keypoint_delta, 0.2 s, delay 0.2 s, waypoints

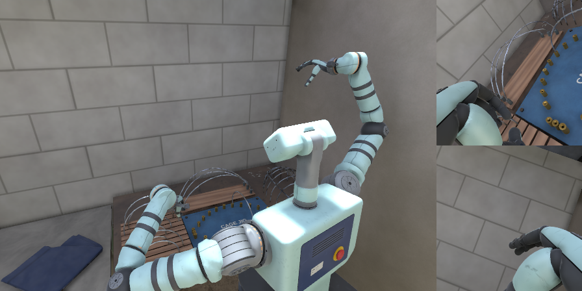R 362 139 1057, -62 70 35, -17 -55 82, 81, tips 13 -10 103, 18 89 104, 3 90 105. L -157 666 806, 13 99 9, -3 9 -100, 6, tips 14 -26 91, 15 -53 91, 5 -36 62. Base. Camera 827, 0 40 92, 100 0 0

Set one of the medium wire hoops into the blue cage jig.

R500500499500500502500500502 L434508457502501503485501510t500500500i500500500m500500500 B500499500
